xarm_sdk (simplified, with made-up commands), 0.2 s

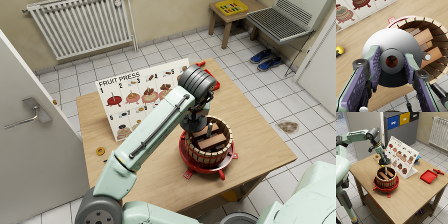R 537 -232 278, 17 -26 -95, -84 -54 0, 35. Base. Camera 312 127 857, 42 -44 -80, -76 -65 -4
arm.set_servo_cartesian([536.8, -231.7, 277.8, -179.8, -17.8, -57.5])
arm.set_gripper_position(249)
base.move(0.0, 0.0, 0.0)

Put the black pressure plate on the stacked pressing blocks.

arm.set_servo_cartesian([523.3, -240.4, 279.7, -179.8, -18.0, -57.5])
arm.set_gripper_position(181)
base.move(0.0, -0.1, 0.0)
